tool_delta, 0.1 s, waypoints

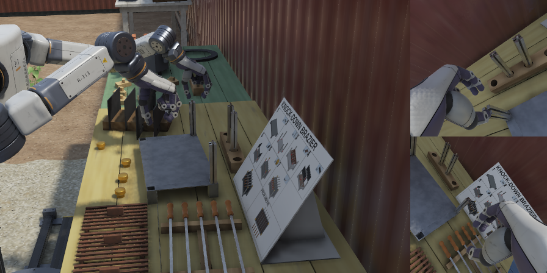R -122 440 1148, 0 100 0, 85 0 53, 36, tips 15 21 124, 24 72 125, 6 72 125, -10 40 66, -21 39 60. L -38 533 1613, 1 100 1, -98 1 -20, 36, tips 15 -21 125, 23 -73 126, 7 -72 125, -10 -40 66, -21 -39 60. Base. Camera 732, -1 39 92, 100 2 0

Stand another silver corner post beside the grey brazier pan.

R500501501500500501501t500499500i500500500m500501500r500500500l500500500 L534444489501499499501t500501500i500499500m500499500r500500500l500500499 B500500500
